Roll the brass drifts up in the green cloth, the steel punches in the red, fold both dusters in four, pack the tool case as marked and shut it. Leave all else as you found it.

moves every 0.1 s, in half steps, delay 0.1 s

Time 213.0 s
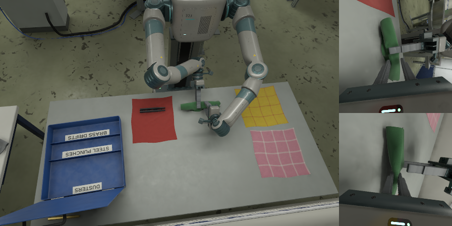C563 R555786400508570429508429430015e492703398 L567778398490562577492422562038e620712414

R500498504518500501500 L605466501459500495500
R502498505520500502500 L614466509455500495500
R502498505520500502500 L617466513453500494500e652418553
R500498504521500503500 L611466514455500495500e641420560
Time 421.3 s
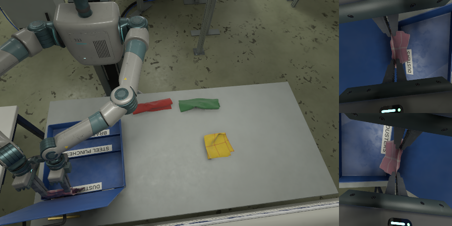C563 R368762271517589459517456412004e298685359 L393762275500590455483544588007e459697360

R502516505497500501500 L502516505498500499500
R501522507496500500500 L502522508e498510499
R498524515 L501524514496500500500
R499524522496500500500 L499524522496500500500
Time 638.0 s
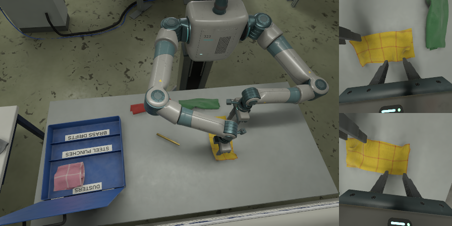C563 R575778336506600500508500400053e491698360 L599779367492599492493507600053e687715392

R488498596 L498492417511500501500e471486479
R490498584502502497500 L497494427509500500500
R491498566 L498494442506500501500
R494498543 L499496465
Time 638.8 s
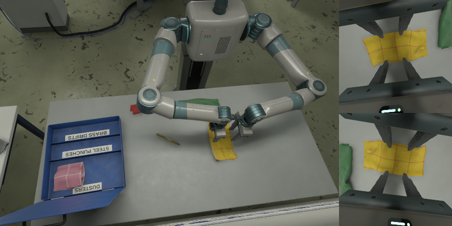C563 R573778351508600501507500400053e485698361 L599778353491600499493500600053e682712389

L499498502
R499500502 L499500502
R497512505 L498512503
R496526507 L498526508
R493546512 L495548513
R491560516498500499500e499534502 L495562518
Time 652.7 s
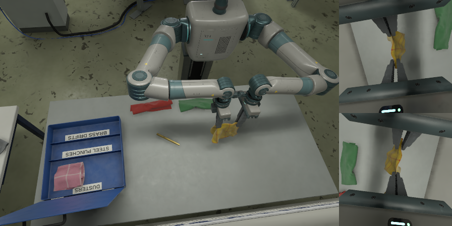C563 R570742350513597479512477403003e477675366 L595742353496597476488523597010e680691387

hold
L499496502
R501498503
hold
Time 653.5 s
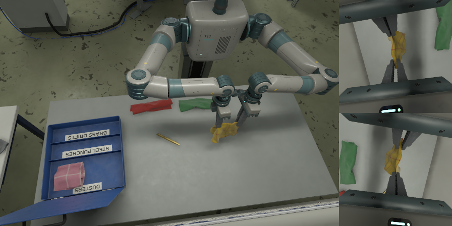C563 R570741350513597478512476404003e477675366 L595741353496597475488524596010e680690387

hold
hold
R501498503
hold
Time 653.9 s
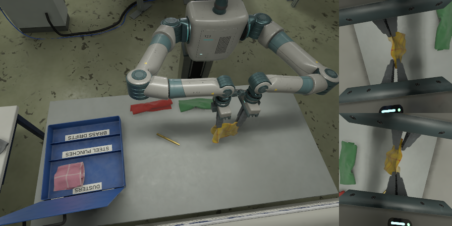C563 R571741350513597478512476404003e477675366 L595741353496597475488524596010e679690387

hold
hold
hold
hold
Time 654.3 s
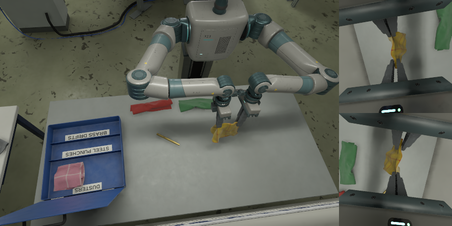C563 R570741350513597478512476404003e477675366 L595741353496597475488524596010e680690387

hold
hold
hold
R498496503 L499496502
R494484503 L495484502502500501500
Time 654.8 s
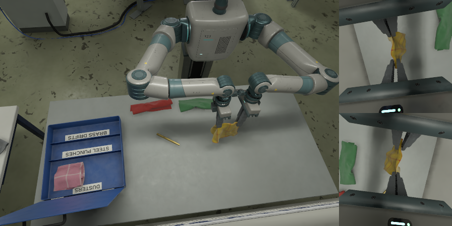C563 R570741350513597478512476404003e477675366 L595741353496597475488524596010e680690387

R486470504502500501500 L489470503503500502500
R479448504506500501500e484472512 L480448503506500501500
R473432503509500500500 L472432505511500501500
R469420503511500501500 L468422505511500501500
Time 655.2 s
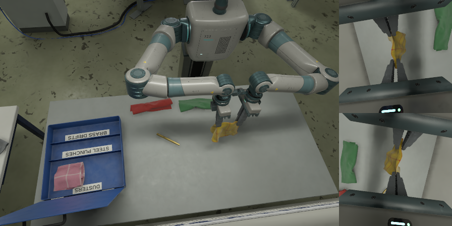C563 R568737350513597479512478403003e475672367 L594737353495597477488522597010e677687386

R464416503512500502500 L466416504512502502500
R463414505512500502500 L466416504512502502500e460448489
R466414504512500502500 L468416505512502502500e462434495
R472426505510500503500 L472428505510500503500e471428502
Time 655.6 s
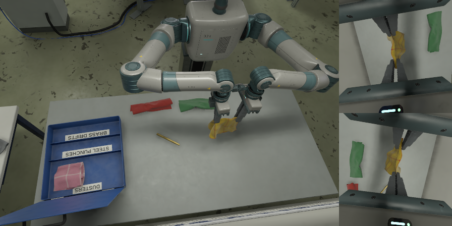C563 R563725350512598486512484402003e471666370 L589725353494599484488515598010e671679384

R476440505508500502518 L476440505508500502500e475438504
R484458505 L484458505
R486476504503500499527 L489472503
R481496501504500493500 L495484502
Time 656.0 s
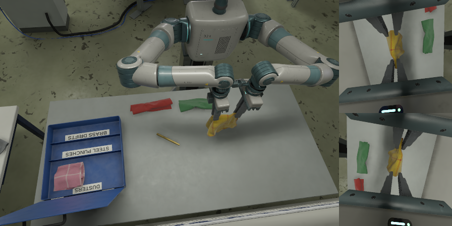C563 R560716351511599490512488401032e470663372 L585716354494599488488511599010e668670385

R470514500506500485504 L497490501
R457532499508498477500 L499492502502500501500
R446542498510498469504
R439550498511498465500e388582541 L498494503
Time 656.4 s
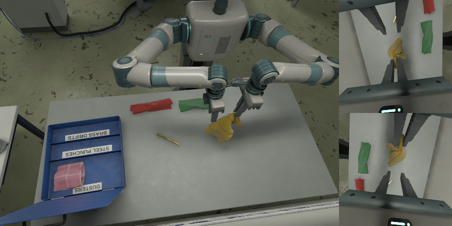C563 R555718350519598493512491401041e459670375 L585714353493599489488510599010e667670385

R439552498512498463504 L501494503502500501500
R439550498512498463500 L501492503503500502500
R439550498513498464503
R439550498513498464500 L503494504
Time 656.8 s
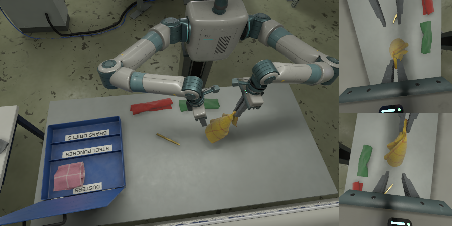C563 R546726350537593499512494401048e442683383 L584714353493599490488509599010e667669385

R440548496512500466500 L503494504502500501500
R448542499509500471500 L503494504
R460532498506500476500 L503494504502500501500
R477518501
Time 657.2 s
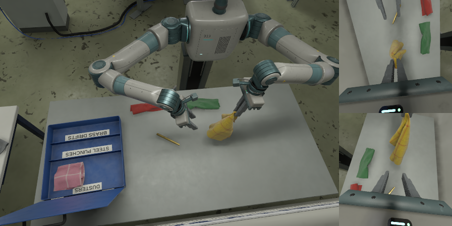C563 R537733349553585505512499401048e431693392 L584713353492599491488508599010e667669385

R490508501502500492503
hold
R501500503
hold
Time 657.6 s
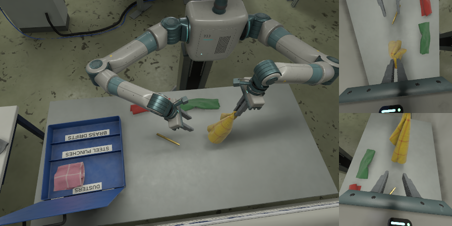C563 R535735349557582506512499401051e429695394 L584713354492599492488507599010e668669385

hold
hold
hold
hold
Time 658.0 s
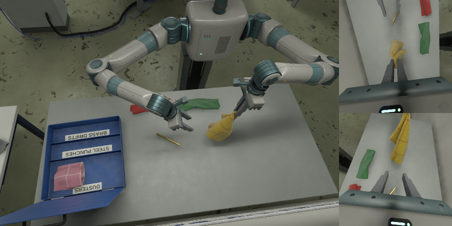C563 R534735349557582506512499401051e429695394 L584713354492599492488507599010e667669385

hold
hold
R505496503 L505498503
hold
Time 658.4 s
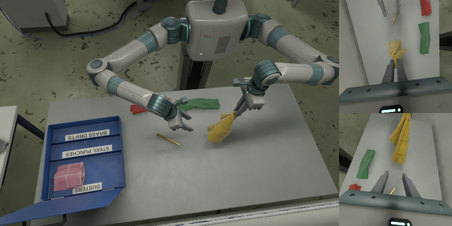C563 R534735349557582506512500401051e429695394 L584713354492599492488507599010e667669385

hold
hold
hold
hold
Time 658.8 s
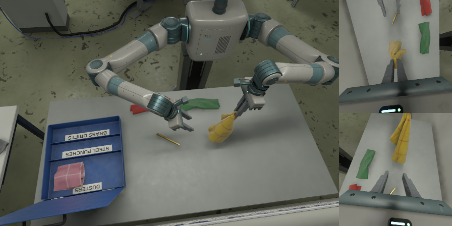C563 R535735349557582506512500401051e429695394 L585713354492599492488507599010e668669385

hold
hold
hold
hold
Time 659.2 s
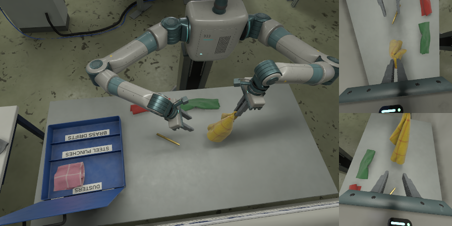C563 R535735349557582506512500401051e429695394 L585713354492599492488507599010e668669385

hold
hold
hold
hold
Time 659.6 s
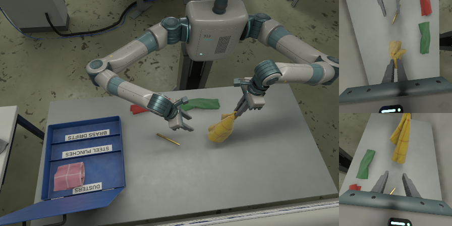C563 R535735349557582506512500401051e429695394 L585713354492599492488507599010e668669385

hold
hold
hold
hold
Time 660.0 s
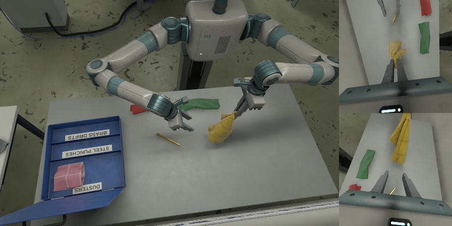C563 R535735349557582506512500401051e429695394 L585713354492599492488507599010e668669385

hold
hold
hold
hold
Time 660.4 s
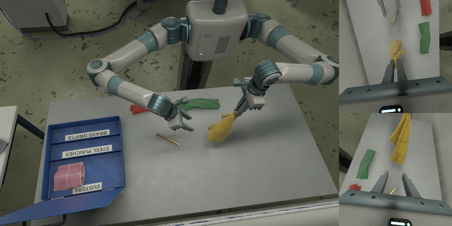C563 R535735349557582506512500401051e429695394 L585713354492599492488507599010e668669385

R503500504 L507498495499508497500
R503502504499500502500 L512498486499516497500
R503506504500500504500 L519498474498528495500
R503508504 L526500466497538494500e499496502
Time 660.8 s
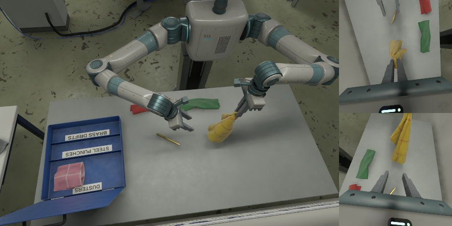C563 R535736349556582506512499401051e429695394 L586713352493599492495507600010e668670385

R502510505499500506500 L529500461498544492500e500486504
R502510505499500506500 L531498458495548493500e500484504
R501510507499500506500 L529498457495548493500e497492501
R502510505499500506500 L530496455495548493500
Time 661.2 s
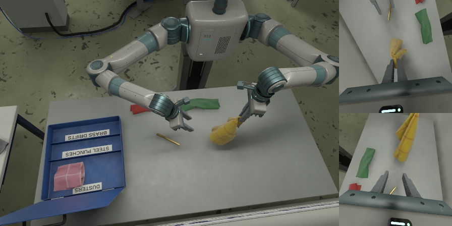C563 R535737349554584506512500401051e430695393 L590713345495600492519509598010e668668385

R502510505499500506500 L530498455496548491500
R503510504499500506500 L530498455496548491500
R500510504499498506500 L530498455496550491500
R502510505499498506500 L530498455496550491500
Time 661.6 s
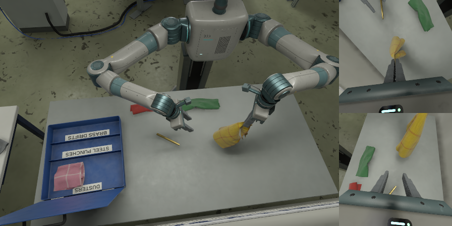C563 R535739350551586506512500401051e430695393 L594713338497600492543509590003e667669385

R501510507499500506500 L532498456496550491500
R502510505499500506500 L532498456496548491500
R502512505501500507500 L532498456495548493500
R502512505501500507500 L530498455495548493500
